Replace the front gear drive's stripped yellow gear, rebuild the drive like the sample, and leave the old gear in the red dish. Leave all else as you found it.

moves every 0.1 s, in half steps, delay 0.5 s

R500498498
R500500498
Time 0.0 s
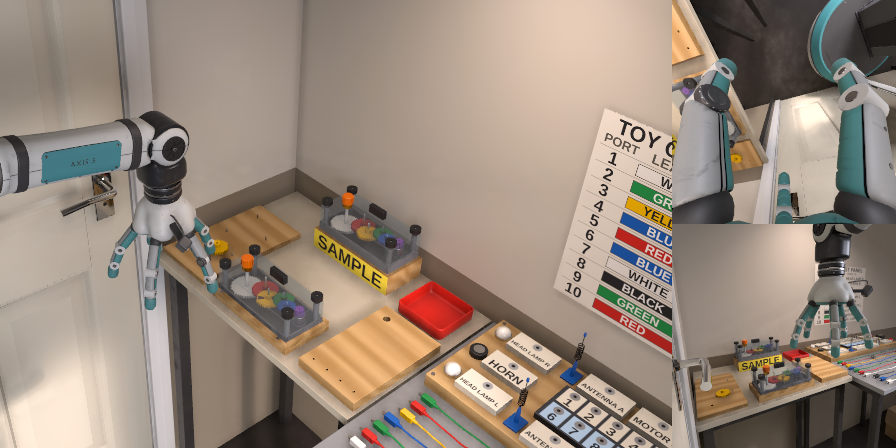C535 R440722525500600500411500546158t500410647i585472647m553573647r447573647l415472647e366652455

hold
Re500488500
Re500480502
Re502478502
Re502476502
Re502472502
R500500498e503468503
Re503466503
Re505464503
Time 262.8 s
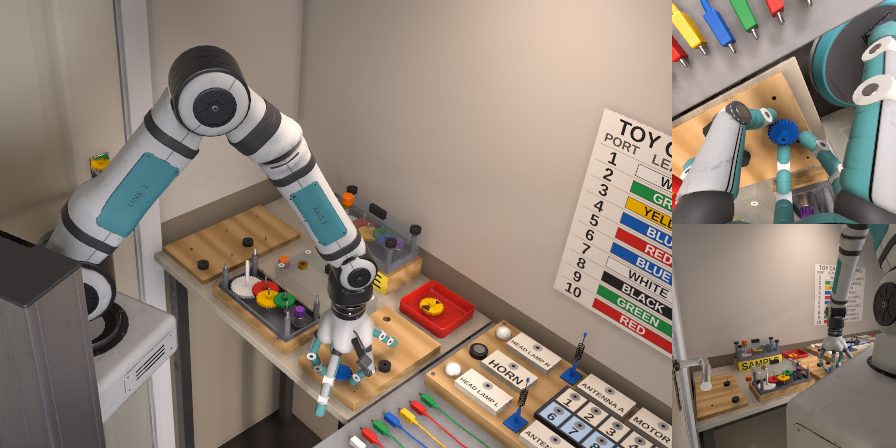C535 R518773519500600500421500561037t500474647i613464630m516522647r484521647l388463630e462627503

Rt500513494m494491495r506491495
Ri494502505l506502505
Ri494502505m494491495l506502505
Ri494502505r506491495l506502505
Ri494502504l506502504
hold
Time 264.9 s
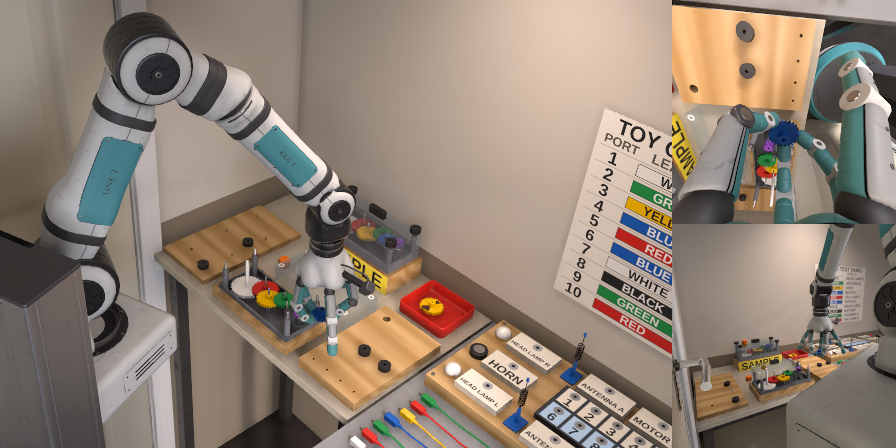C535 R504750538501600500400501500029t500478646i592470644m513518646r486519646l408470644e440616504

R489544513502486500500
R498526502
hold
R500498498
hold
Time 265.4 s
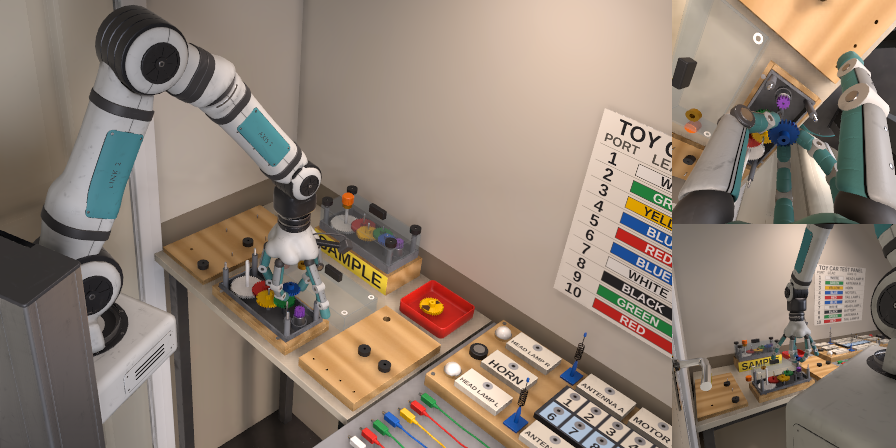C535 R492756556500600499411500455029t500478646i592470644m513518646r486519646l408470644e439618511

hold
hold
hold
R499500496
R501502496
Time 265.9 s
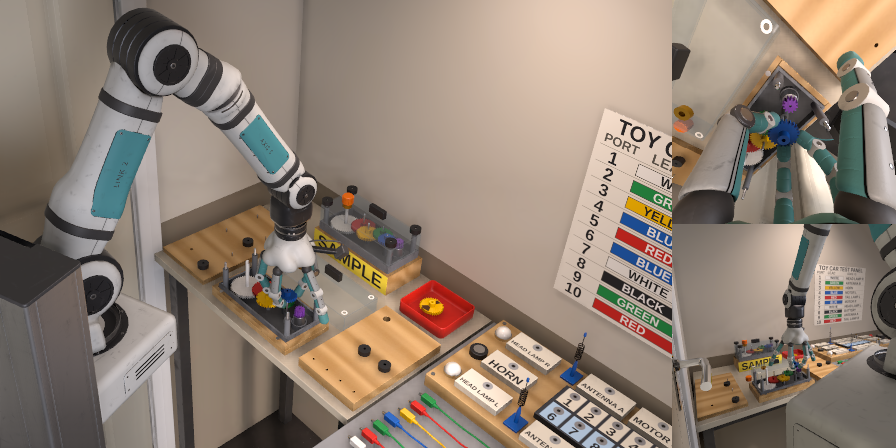C535 R492761557500600500412500452029t500478646i592470644m513518646r486519646l408470644e442620515

R501502496
R500504498
R500506498
R500506498
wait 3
R500520498
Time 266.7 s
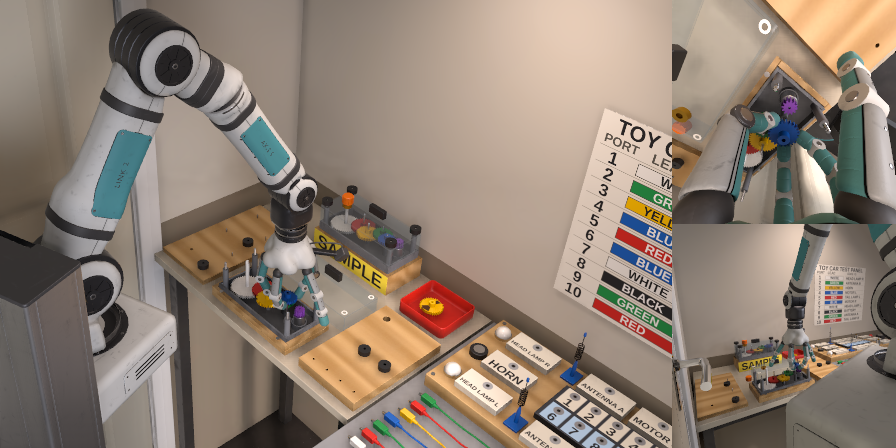C535 R492762556500600500412500452029t500478646i592470644m513518646r486519646l408470644e443620515

R500538498
R500526498
R500506498
hold
hold
Rt500509496m496493497r504493497
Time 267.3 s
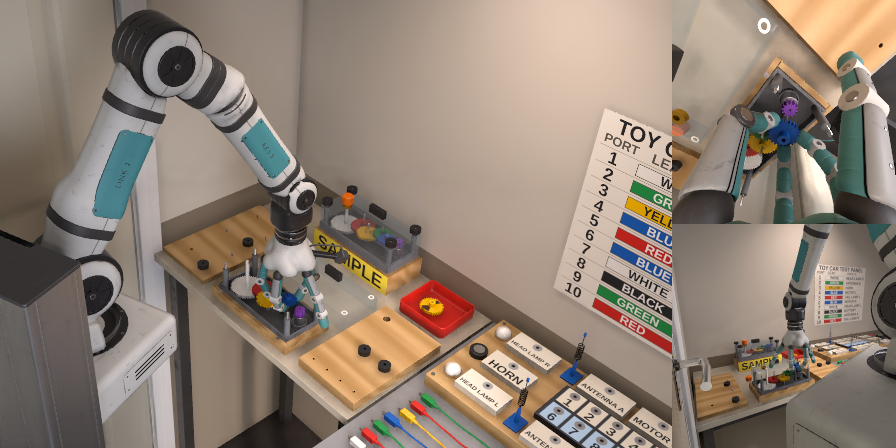C535 R492764556500600500412500452029t500478646i592470644m513518646r486519646l408470644e444621516

Rt500503499m499498499r501498499
Rt500499500m500501500r500501500
hold
Rm500501500r500501500
Rt500499500m501501500r499501500
Rt500497500m502502500r498502500
Rt500495500m503503500r497503500
Ri505498497l495498497
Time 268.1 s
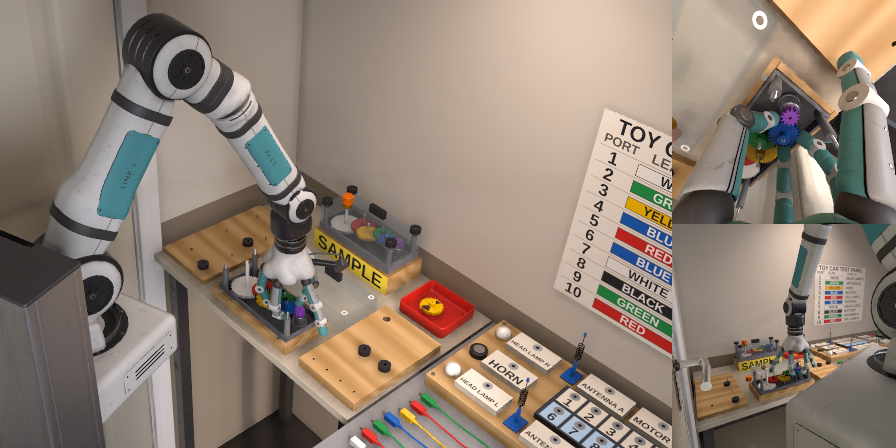C535 R492768556500600500412500452032t500477646i592470644m514520646r486520646l408470644e446623518

Rt500497500i512496493m502502500r499502500l488496492
Ri513496492l484495489
Ri510497493m501501500r500501500
R500494498i505499496l490497492
R500478498i504499497l493498495
R500462498i504499497
R500446498
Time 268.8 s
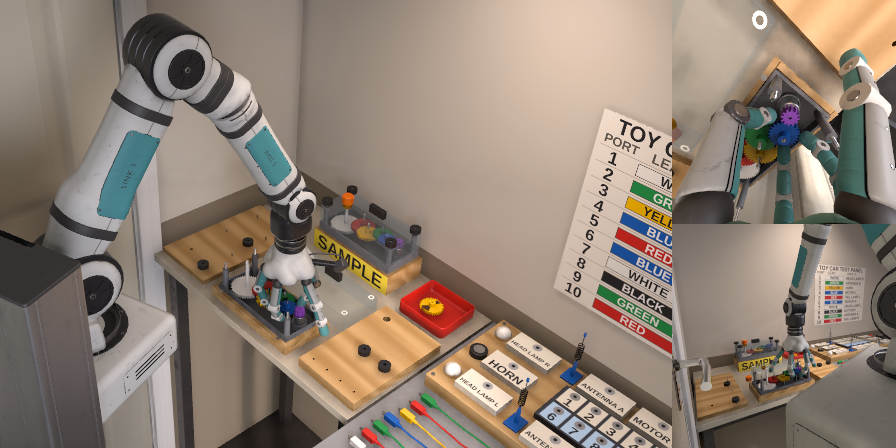C535 R492768556500600500412500452041t500472646i597468642m517523646r483523646l404469642e446623518

R502436502t500499500i504499496
R511438514i505499496l498499498
R520446526
R528466533i503499497
R528486533l499500499
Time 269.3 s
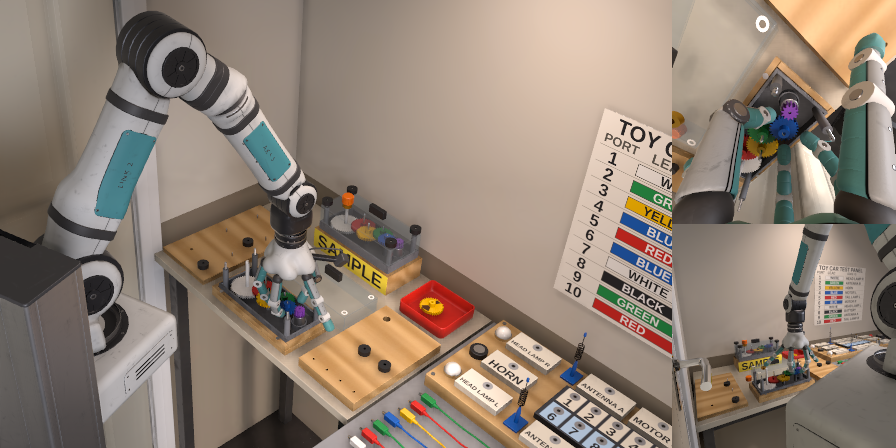C535 R492764556500600500412500452043t500471646i606465635m518524646r483524646l388463630e443621516

R517496519
R505498505
hold
hold
Rt500497501i499500501m502503501r498503501l501500501
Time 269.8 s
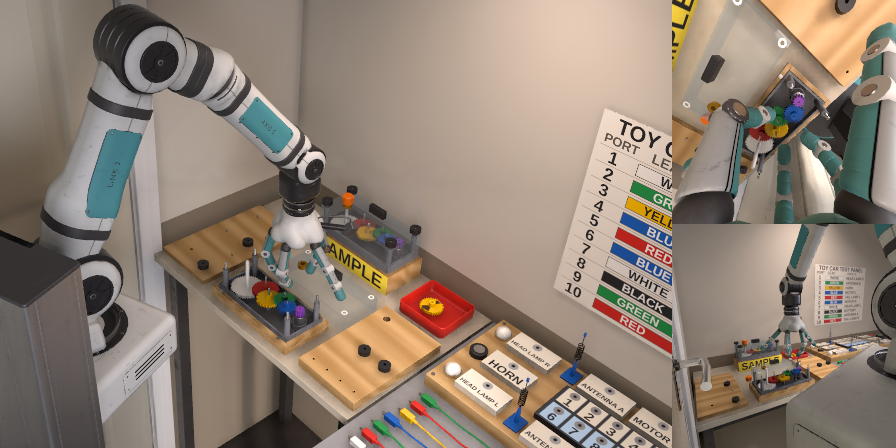C535 R497749562500600500412500452043t500470646i612464630m518524646r483524646l387463629e440619514

Rt500483505i493502506m510514505r489514505l508502507
Rt500464506i483505513m523532505r477531505l517506513
Rt500453501i477508515m530542500r470541500l524508515
Rt500459496i479507512m525536495r474535496l520507512
Rt500474494m515521494
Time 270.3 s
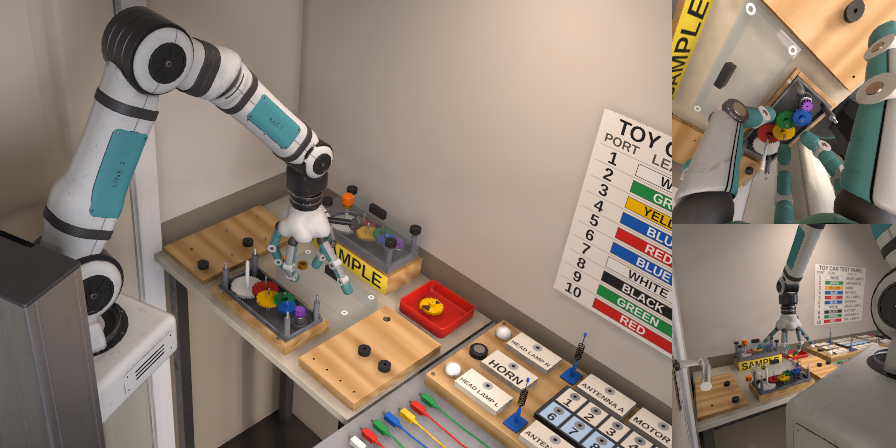C535 R498749564500600500412500452043t500470646i613464629m518524646r483524646l387463629e440619514

Rr493509496
hold
Rl501500500
hold
R502500502500502500500t500508500i496501500m498497500r502498500l504501500
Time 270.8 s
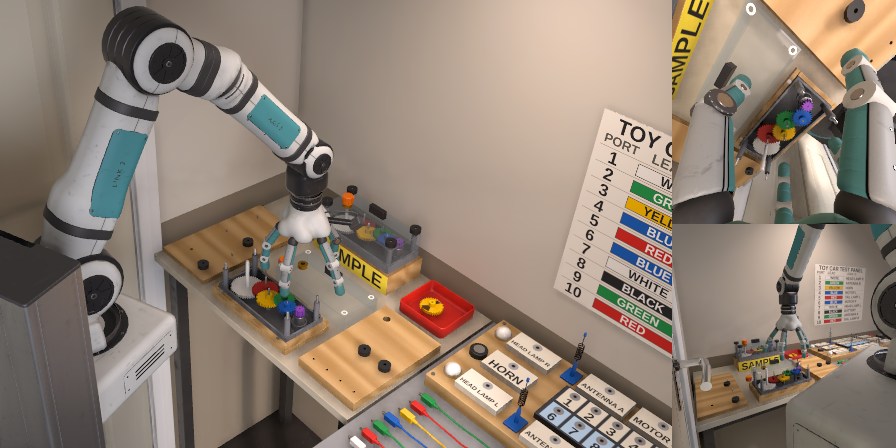C535 R498749564500600500412500452150t500417649i589471645m549568649r451567649l411471645e440619514

R506502507500508500500t500512500i493502500m496494500r504495500l507502500
R508504510500514500500t500512500i491503500m494492500r506492500l509503500
R511504512500520500500t500509500i491503500m494492500r506491500l509503500
R511504512500526500500t500506500i490503500m494492500r506491500l510503500
R511506512500528500500t500504500i490503500m494492500r506492500l510503500
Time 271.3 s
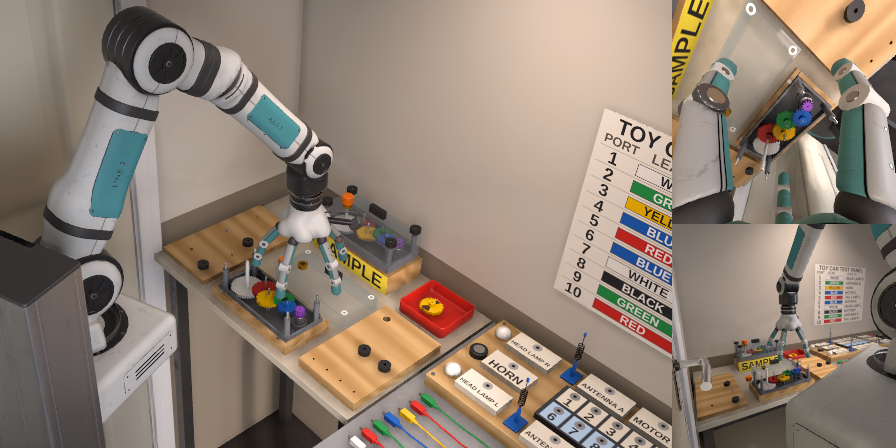C535 R498749564500600500412500452158t500410647i585472647m552572647r447572646l415472647e441619514

R511506512502526500500t500504500i489503500m494491500r507491500l509503500
R511504512502526500500t500505500i489503500m494491500r507491500l509503500
R510504510500526500500t500506500i489504500m494491500r507491500l510503500
R511504512500526500500t500507500i490504500m493491500r507491500l510503500
R511506512500526500500t500508500i489504500m493491500r507491500l510503500
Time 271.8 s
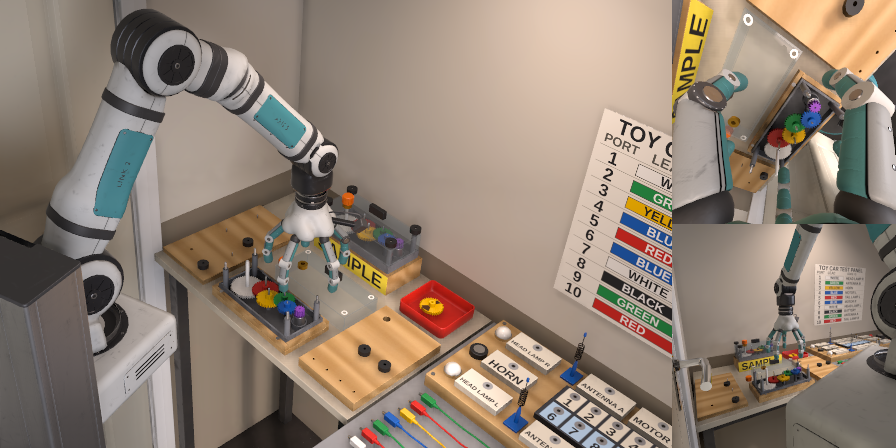C535 R501751568500600499405500469132t500427647i571477647m544560647r456560647l429477647e444621517

R509506512500526500500t500508500i489504500m493491500r507490500l510504500
R511504512500526500500t500508500i489504500m493491500r507490500l511504500
R511504512500526500500t500508500i489503500m493490500r507490500l511504500
R511504512502526500500t500509500i489503500m493490500r507490500l511504500
R509504512502528500500t500510500i494502500m497495500r503496500l511503500
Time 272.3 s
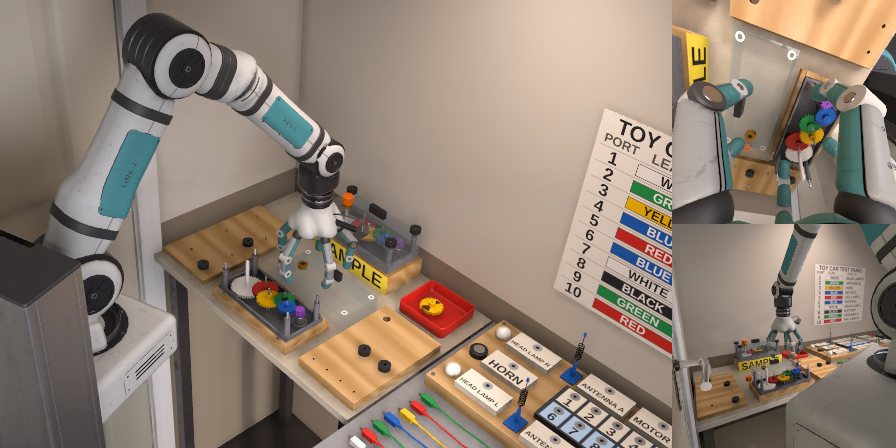C535 R504752571500600500400500492108t500434647i557482647m535548647r465548647l442481647e446623520

R509506512500528500500t500511500i495502500m497496500r503496500l506502500
R511506512500526500500t500511500m498497500l505501500
R511504512500526500500t500502499i497501499m498497499r502497499l504501499
R511504512500526500500t500505498i491503497m494492497r506493497l509503497
R509506512500526498500t500503500i499500500m499500500r501500500l500500499
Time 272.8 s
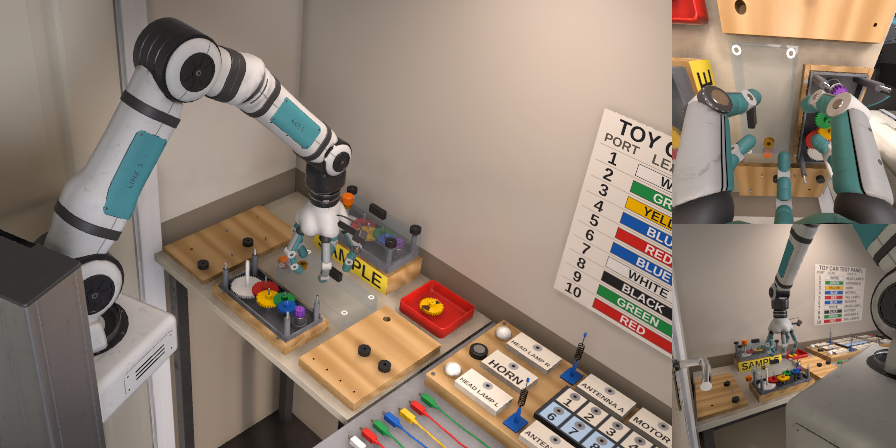C535 R507754575500600500402500520073t500448647i539487647m524533647r476533647l459487647e449626523

R511504512500526498500t500503500i498501500m498498500r501498500l502501499
R511504512500526500500t500506499i493502498m496494498r504494498l507502498
R511504512502526500500t500501501i503499501m502502501r498502501l497499501
R511506512502526500500t500501501
R509506512500526500500t500499501
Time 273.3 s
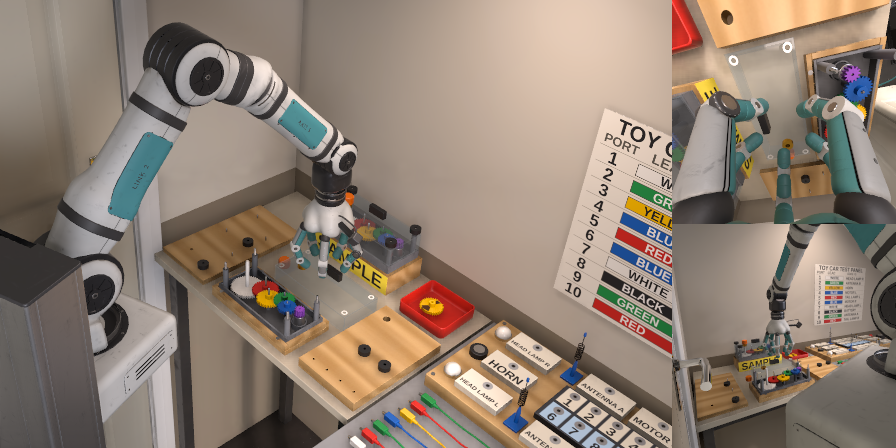C535 R510756579500600500410500544056t500459646i532490645m520527645r481527645l468490646e452629526

R511504512500522500500
R510504510500516500500m501501500
R508504508500510500500
hold
hold
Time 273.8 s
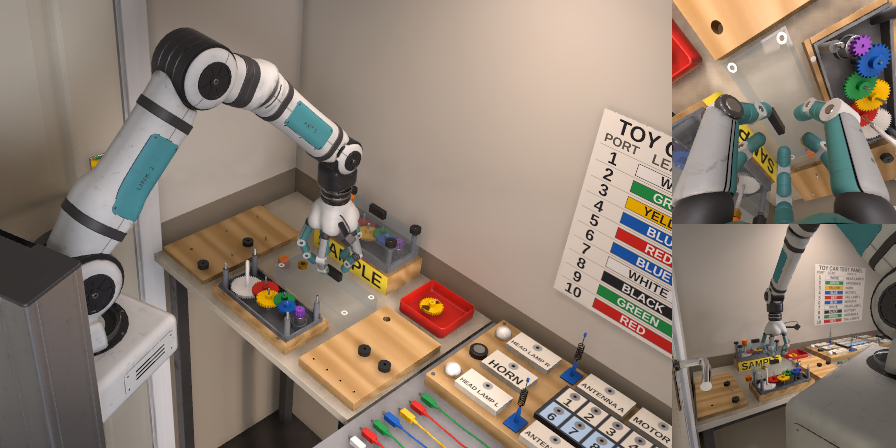C535 R513758583500600500423500564054t500463647i533489646m520527646r480527646l468489646e454632528

hold
hold
hold
R500514498500502500500
R498530498
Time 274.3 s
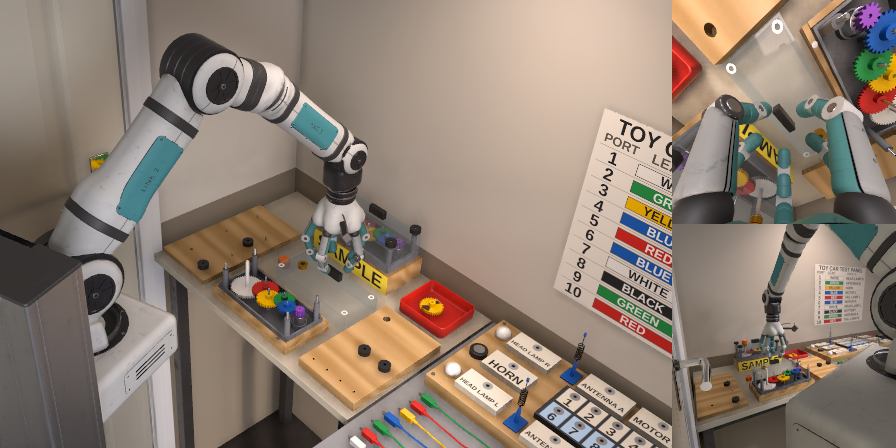C535 R515759586500600500432500573058t500463647i535489647m522530647r479530647l465488647e456634531

R498536498
R500530498502500500500
R500518498
hold
hold
hold
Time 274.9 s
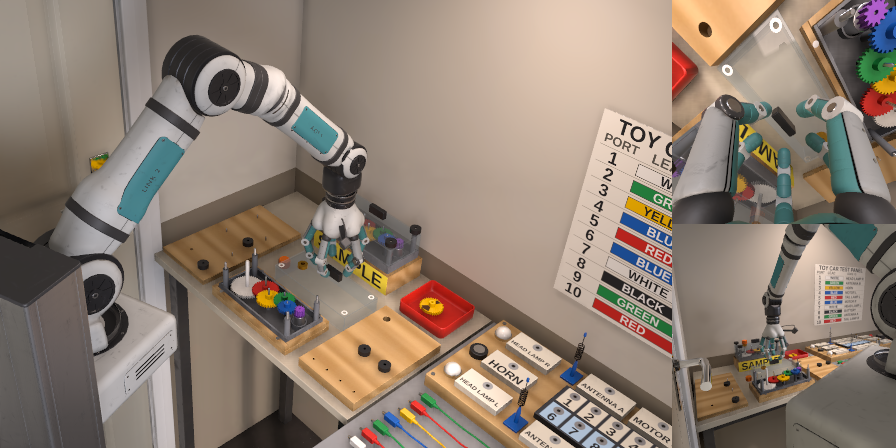C535 R515763586500600500433500574058t500463647i535489647m522530647r479530647l465488647e457636532

Rt500504500i496501500m498497500r502497500l503501500
Rt500505500i494502500m497496500r503496500l505502500
Rt500505500m497496500r503496500
Rt500505500i494502500m497495500r503496500l505502500
Rt500505500i494502500m497496500r503496500l505502500
Rt500505500i494502500m497495500r503496500l505501500
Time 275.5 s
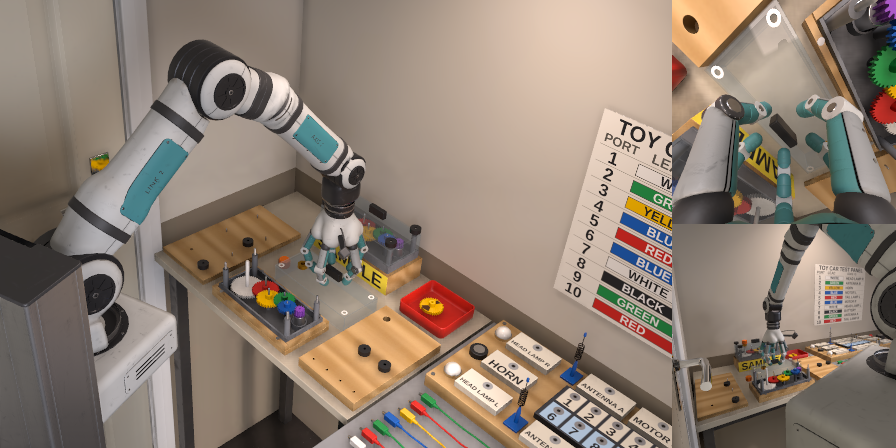C535 R515767586500600500433500574057t500463647i535489647m522530647r479530647l465488647e459638533

Rt500503500i494502500m496495500r503495500l505501500
Rt500499500i494502500m496495500r503495500l505501500
Rt500499500i494502500m496495500r503495500l505502500
Ri494502500m496495500r504495500l505502500
Ri494502500m496495500r504495500l505502500
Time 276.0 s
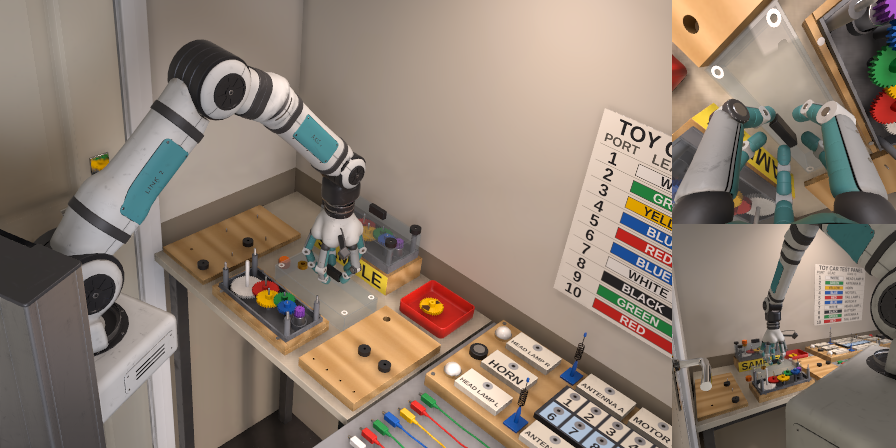C535 R515767586500600500433500574042t500471647i527491647m517524647r483524647l472491647e459638533

Ri494502499m499499499r502497499l505502499
Ri493502499r501500499l505502500
Ri494502500l505502500
Ri495502499l505501500
Ri500500499l505502500
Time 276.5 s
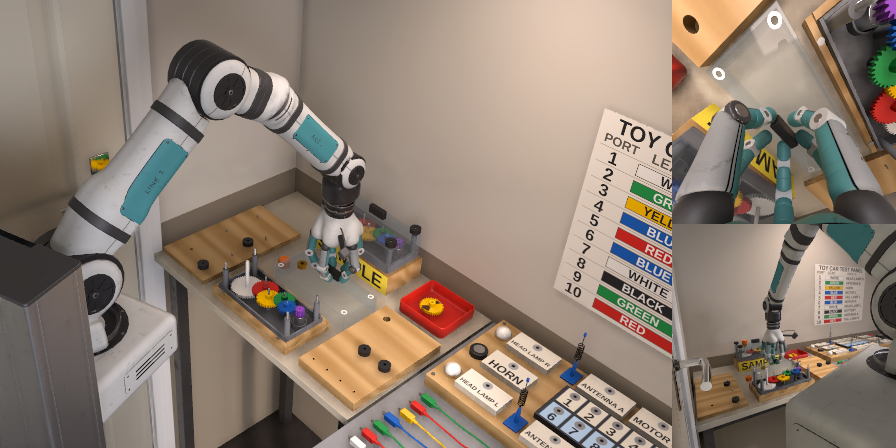C535 R515767586500600500433500574032t500472647i518494647m513517648r487517647l479493647e459638533

Rl505502500
Rt500502499i497501499m499499499r502499499l501500499
Rt500510496i486504493m492490494r508490494l511503493
Rt500517491i476507484m486481486r514481486l521507484
Rt500521489i470509477m482477481r518476480l528508478
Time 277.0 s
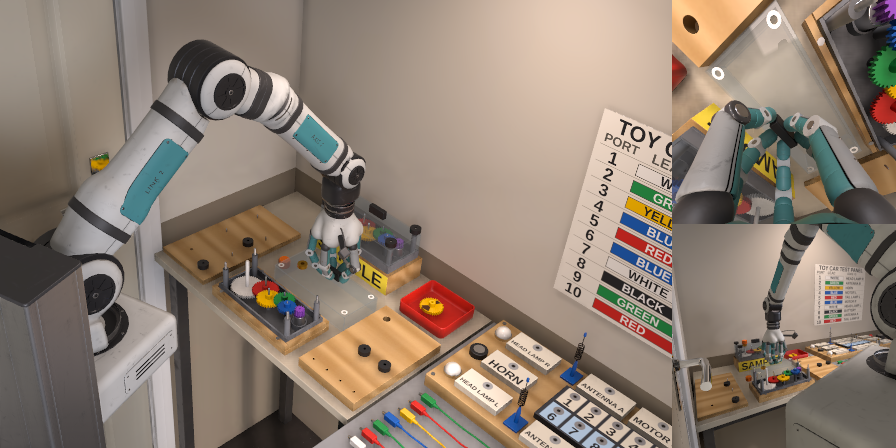C535 R515767586500600500433500574032t500471647i512496648m513517647r487517647l486495647e459638533

Ri471507478m484482485r518481483l528506479
Rt500517491i471506478m484484486r518484485l528504480
Ri472505479m484485486l526503481
hold
Ri471504478l527503481
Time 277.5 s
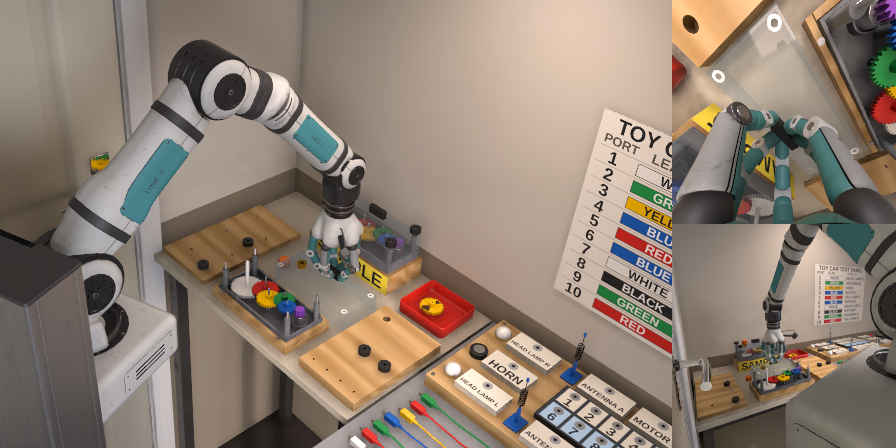C535 R515767586500600500432500574020t500477645i510499646m511511644r488511644l488499645e459638533

R500486498
R500468498m483485486r519485485l527502481
R500446498
R498424498
R493408495i470503478m482486486r520486486l527501481
R481398488
R458406477
R432428464i469502477m482487486r521487485l528500481
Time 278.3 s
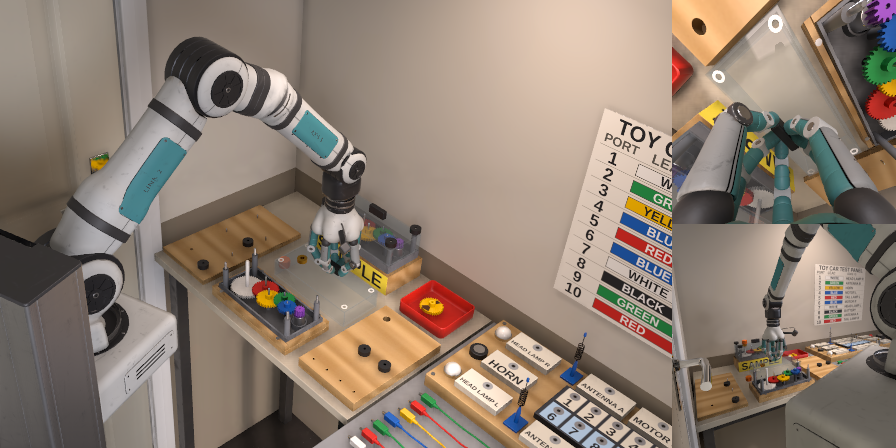C535 R515761586500600500433500574020t500477645i510499646m511511644r488511644l489498645e456635531

R414454456
R407476451
R418502455m481488486r521488485l528499480
R441530466
R465548481i469501476r522488485l528498480
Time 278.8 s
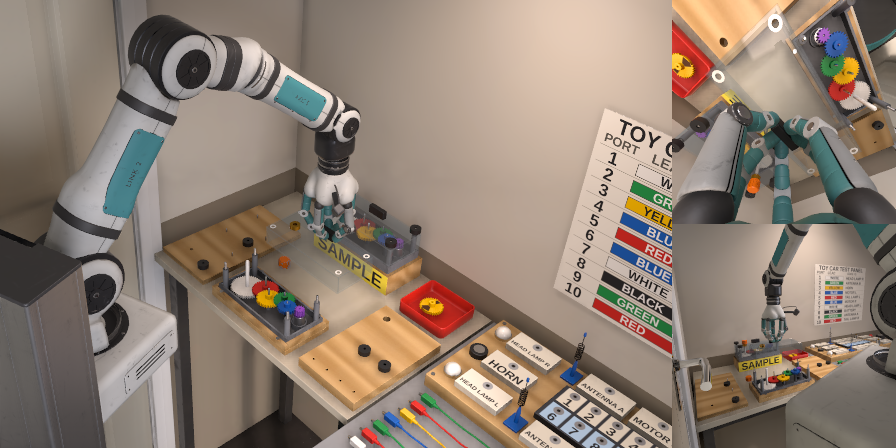C535 R508739582500600501432500574020t500477645i510499646m511511644r488510644l489498645e447625523

R486554493
R497540497
R502516498i468501475m480489486r523489485l528498480
hold
hold
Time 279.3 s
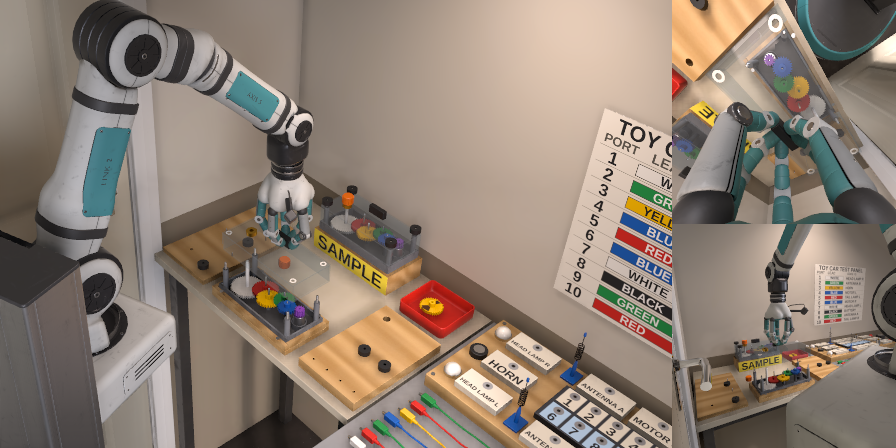C535 R488739571500600501432500574020t500477645i510498646m511511644r488510644l489498645e432616511

Ri468500475r523490485l528497480
hold
Ri467499475m479490487r524490485l529496480
hold
hold
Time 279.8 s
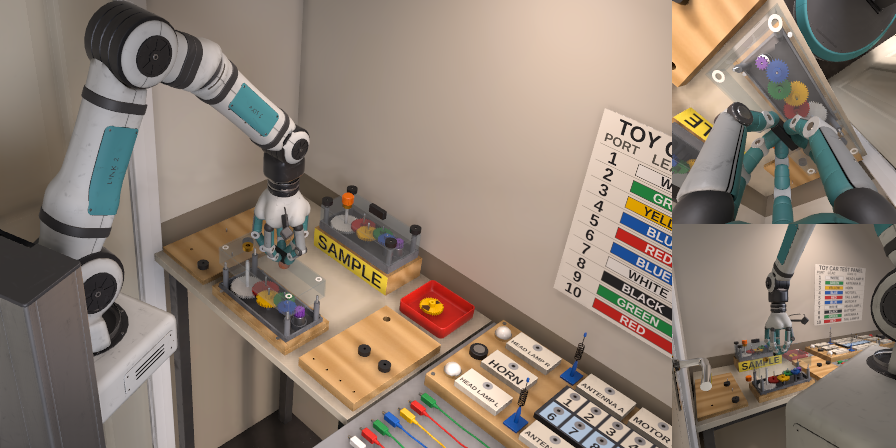C535 R487746571500600500433500574020t500477645i510498646m511511644r488510644l489498645e435617514

R499510496i467499474r525491485l529496480
R499522496
R499528496
R500526498t500518490i466499474m478491487r525492485l529495480
R502516498
R502506498
R500502498
R498500500i466498473m478492487r526493485l529494480
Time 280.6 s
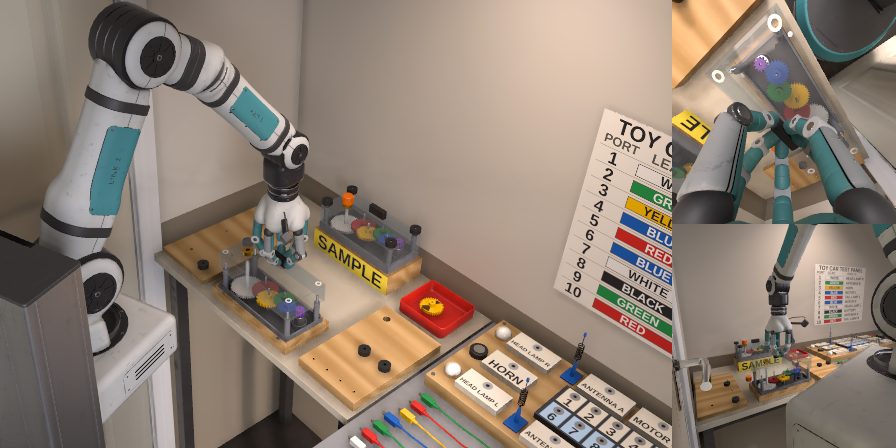C535 R487751571500600500433500574020t500477645i510498646m511511644r488510644l489497645e437618516

R496500499
R497500497
hold
R501498496t499518490m477493487r527493485l529493480
R501500496
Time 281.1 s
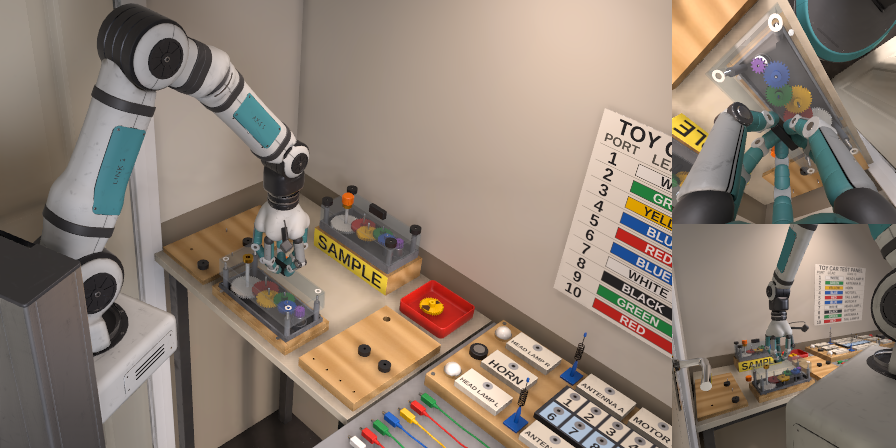C535 R487754571500600500433500574020t500477645i510498646m510511644r488511644l489497645e438619517

R502504498
R500506500
R500506500t499518490l530492480
R500504498
hold
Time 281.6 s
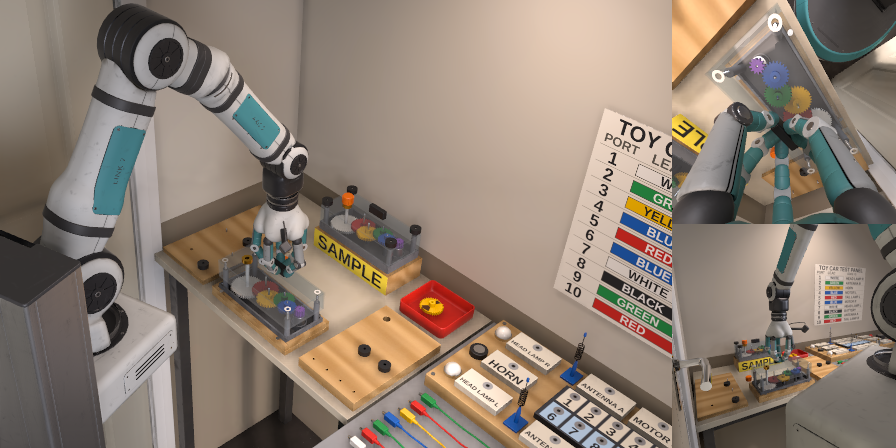C535 R487754570500600500433500574020t500477645i510498646m510511644r489511644l489497645e438619518

Rt499518490m476494487
hold
R500500498
R500510498t499518490l530491479
R500518498
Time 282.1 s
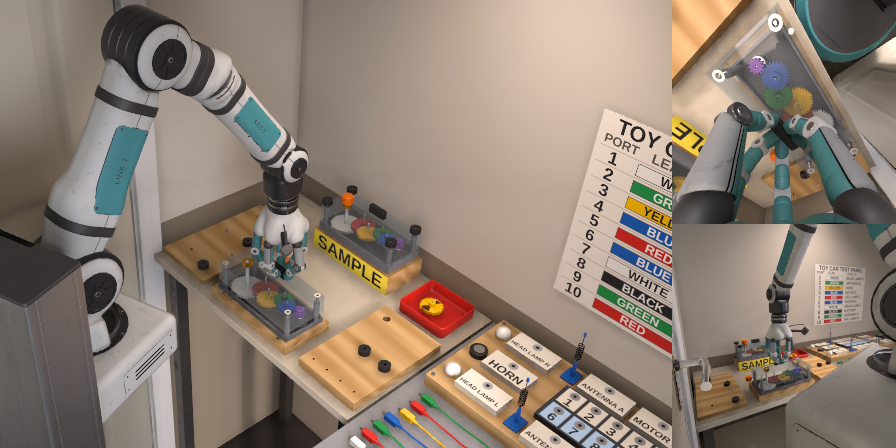C535 R487756571500600500433500574020t500477645i510498646m510511644r488510644l489497645e439620519

R500514498
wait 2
Rt499514493i472502479m483493491r520492489l525497484
Rt500505498i490500495m494498498r506497497l508499496
Rt500499500i500499500m500501500r500501500l500499500
Ri500499500l500499500
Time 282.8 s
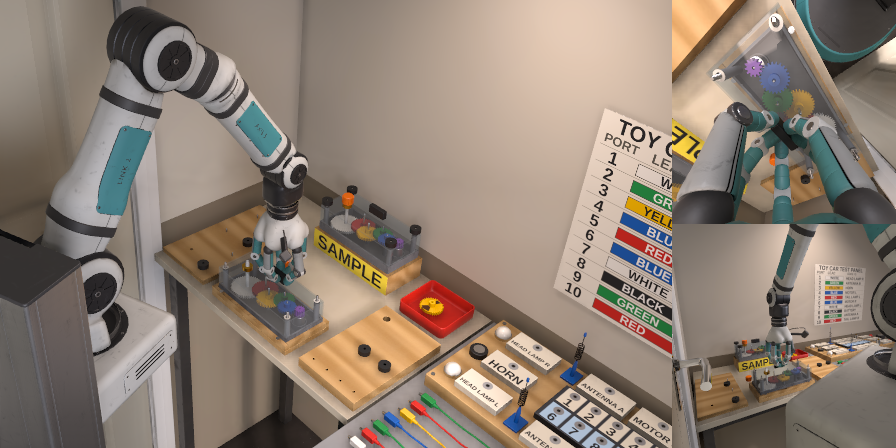C535 R487759571500600500432500574020t500477645i510498646m510511644r488510644l489496645e441621520

Ri500499500m500501500r500501500l500499500
Rt500500499i500499499l500499499
Rt500497499i502499499m501503499r499503499l498498499
Rt500492500i509496499m505510500r496510500l491496499
Rt500488501i517493499m508516501r493516501l482493500
Rt500492502i517494501r494513502
Rm504507502r497507501l490497501
Rt500500501i506498501m501502501l496499501
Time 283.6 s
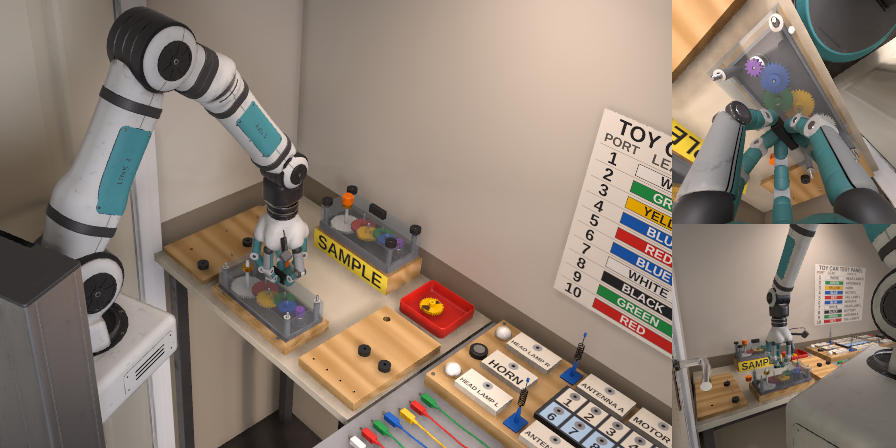C535 R487759571500600500433500574025t500474645i512497646m512512645r486512645l486496646e441621520

Rt500502500
hold
Rt500503499
Rt500502500
hold
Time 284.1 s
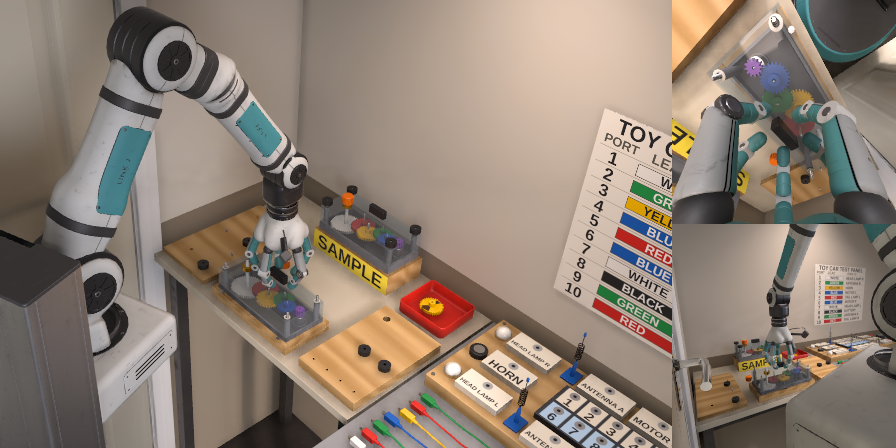C535 R487759571500600500433500574052t500463647i529491646m520527646r480526646l470490646e441621520

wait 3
R500494498
R500480498
R503464495
R515458484
R530460471
R549470454500498500500
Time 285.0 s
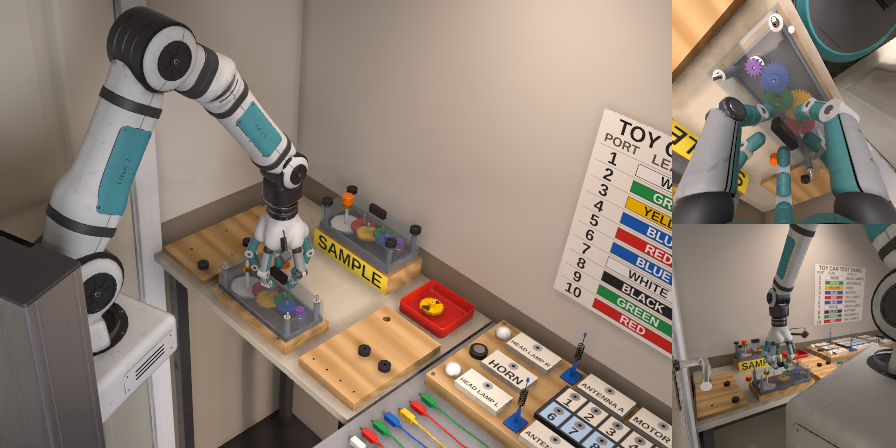C535 R487759571500600500433500574050t500467647i531490647m520527646r480526646l469490646e440621520

R565482440
R571492433498496500500
R573498432
R573504430500498498500
R573508430500498498500
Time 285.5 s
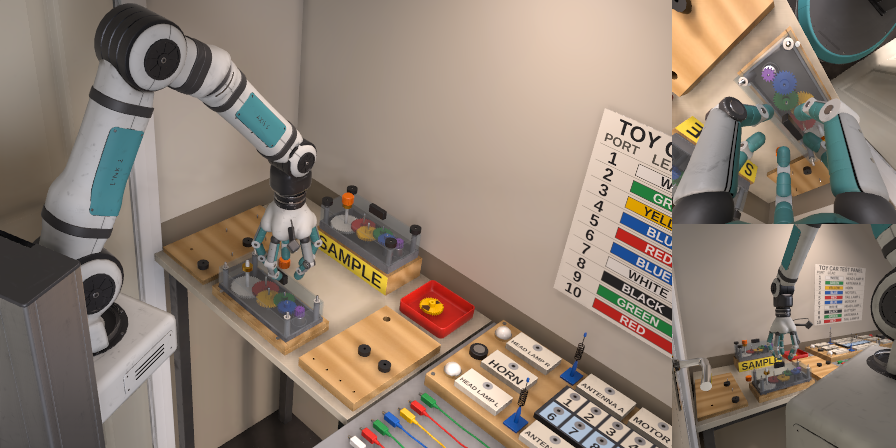C535 R492750566500600501432500574050t500467647i531490647m520527646r480526646l469490646e438618515

R573514432500496500500
R571518435
R570524435500498498500
R568528436500496498500
R561538441
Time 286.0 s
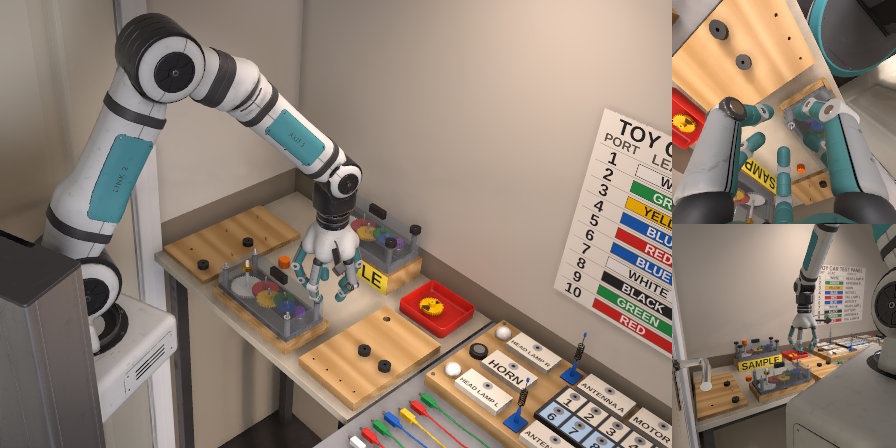C535 R512749548500600500430500572050t500467647i531490647m520527646r480526646l469490646e445619510

R552544449498498498500
R534544468
R515538484
R505520493
R500504498
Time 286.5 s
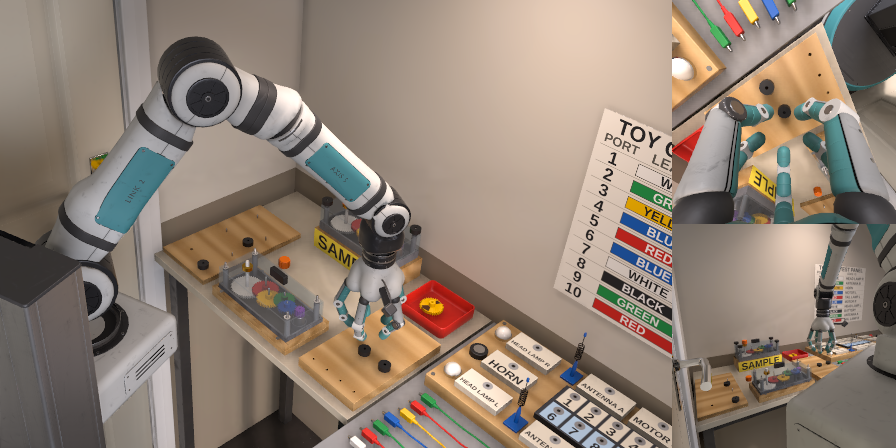C535 R532756531499600501428499569050t500467647i531490647m520527646r480526646l469490646e458626506

hold
hold
R498498498
hold
hold
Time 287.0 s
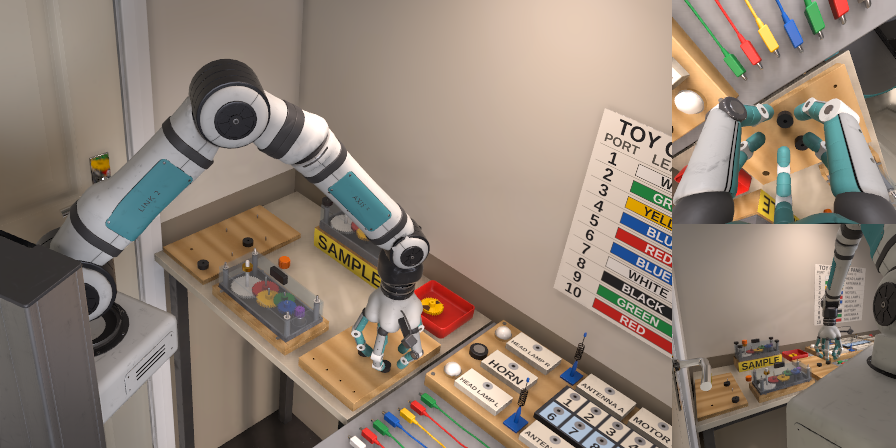C535 R539766525500600500428500569050t500467647i531490647m520527646r480526646l469490646e468633505

R498514498t500504500i497501500m499498500r502498500l503501500
R496528499t500505500i495501500m498497500r502497500l504502500
R498532498t500505500l505502500
R498528498t500503500m497497500r502497500
R498516498t500502499i497501499m498498499l503501499
Rt500509497i488504495m493491496r507491496l511503495
Rt500501500i499501500m499499500r501499500l501500500
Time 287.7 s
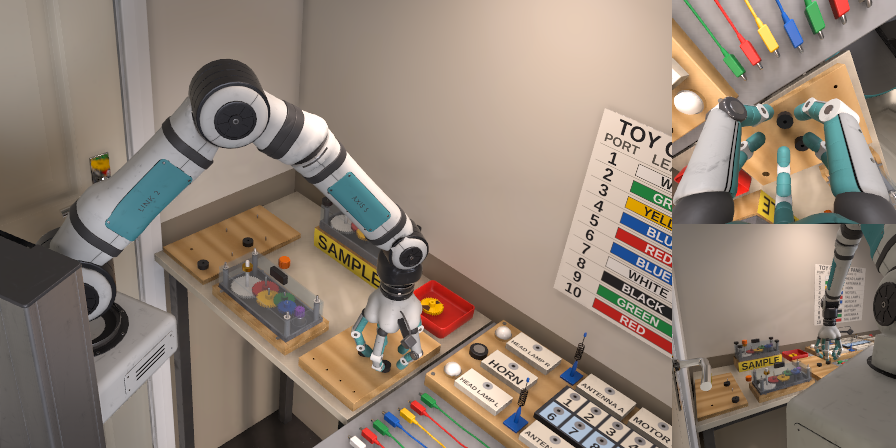C535 R539767525500600500428500569049t500468647i531490647m519527646r481526646l469490647e469633505

Rt500503499i496502499m498497499r503497499l504501499
Rt500498502i504499503m502503503r498503503l496499503
Rt500503501i499500502m500499502r501499502l501500502
Rt500503501i498500501m498496501r503496501l504501501
Rt500505500i495501500m495493500r503496500l504501500
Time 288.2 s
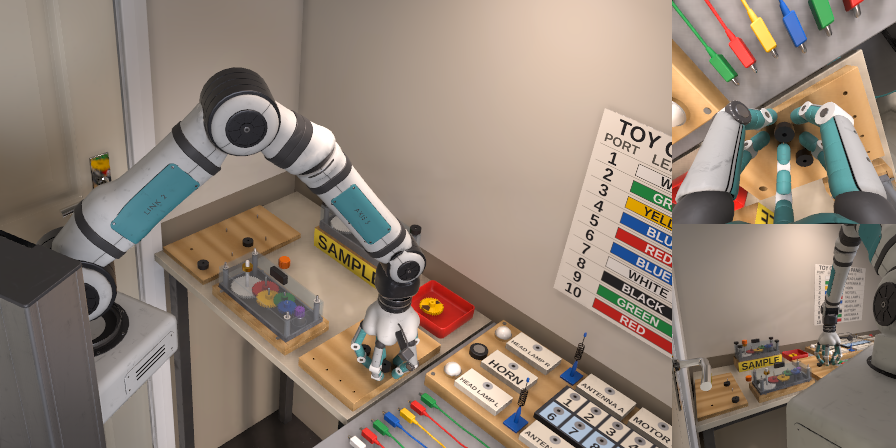C535 R539773525500600500428500569031t500477645i521493644m514520644r486519645l479493644e472636506

Rt500505500i495502500m497496500r503495500l505502500
Rt500505500i495502500m497496500r503496500l505502500
Rt500502499i497501498m498497498r503497498l504501498
Rt500505497i492503495m494492495r506492495l508503495
Rt500509494i487504492m491488491r509488491l512504492
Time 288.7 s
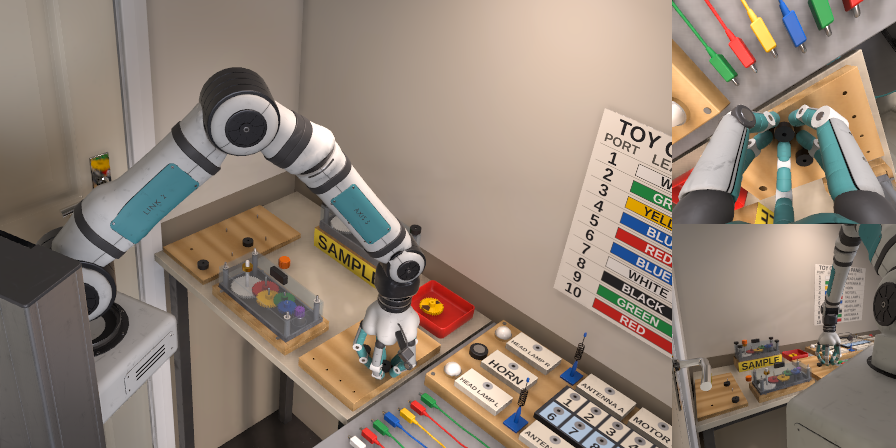C535 R539773525500600500428500569026t500479647i520493647m513517647r487517647l480493647e472636506

Rt500510494
Ri488505493r508488492
Rm492490493
hold
hold
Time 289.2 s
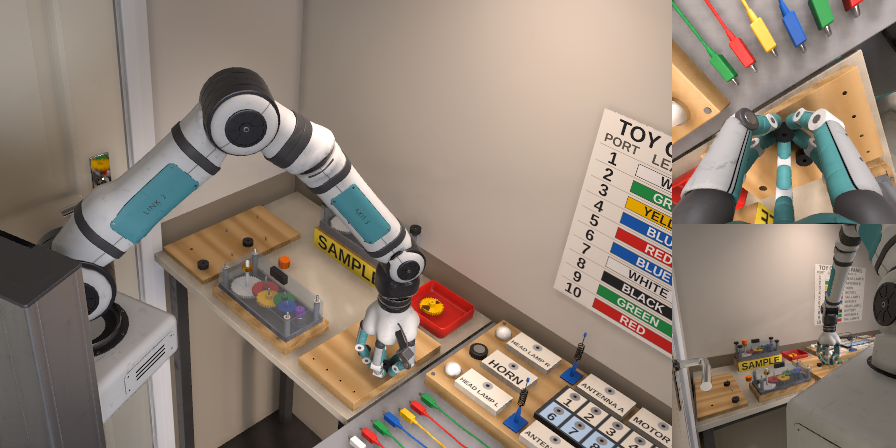C535 R539773525500600500428500569020t500482646i517494646m511514646r489515646l484495646e472636506

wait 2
R498494498502498500500
R496476501502496500500
R491456504500490500500
R476438522500468498500
R460430540500444500500
R442436554500432500500
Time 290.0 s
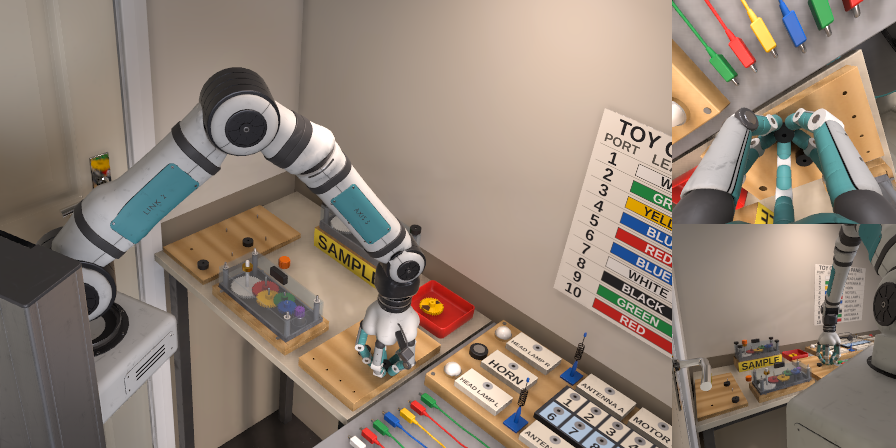C535 R539773525500600500427500569019t500483646i516494645m510514645r489515646l484495645e472636506

R432450564500428500500i489506493l511502494
R425462570500426500500
R424474572500426502500
R426486572500428502500
R433496566500434502500
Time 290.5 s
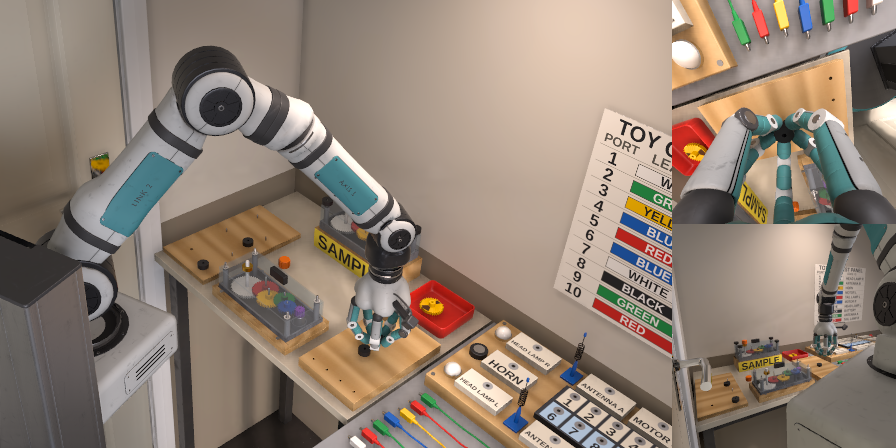C535 R530758533500600500407500537019t500483646i516494645m510514645r489515646l484495645e459626507

R449510548500454502500
R470522529502476500500
R486516511
R494504501
R500498498500500502500
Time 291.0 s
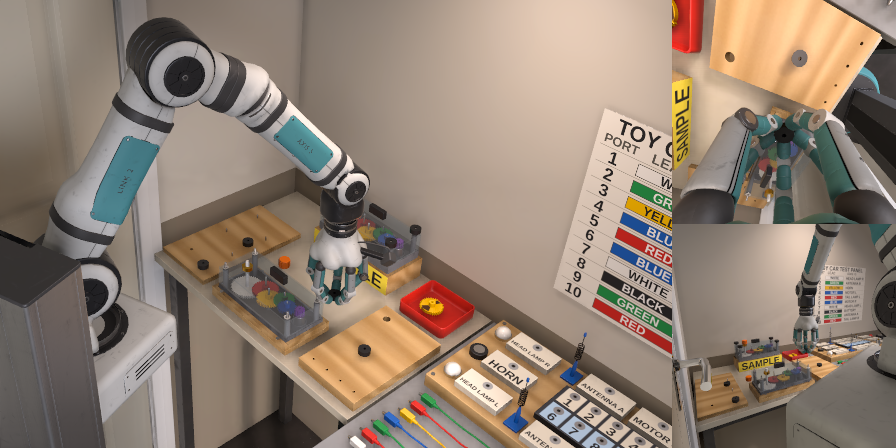C535 R512752551500600500403500475019t500483646i516494645m510514645r489514646l484494645e448621511

hold
R500500498
Ri490505494m494489493r509488492l511503494
hold
R500500498
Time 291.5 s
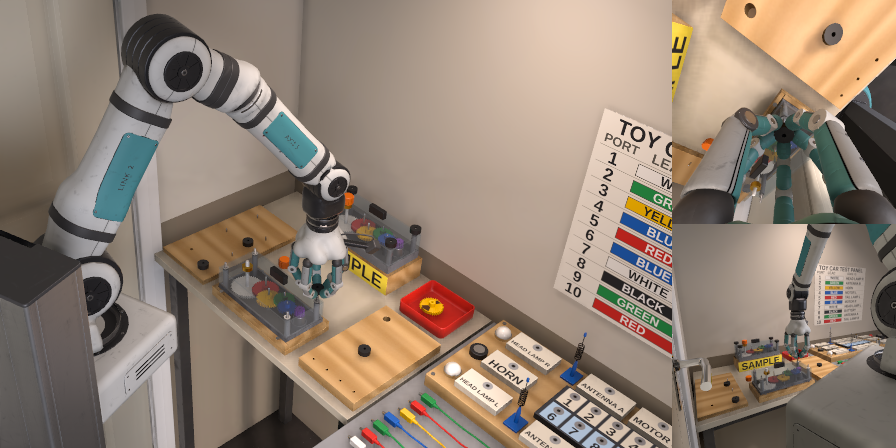C535 R506755556500600500409500459019t500483646i516494645m510514645r489514646l484494645e446621514

R500504498
R500508498
R500510498
R500512498
R500512498
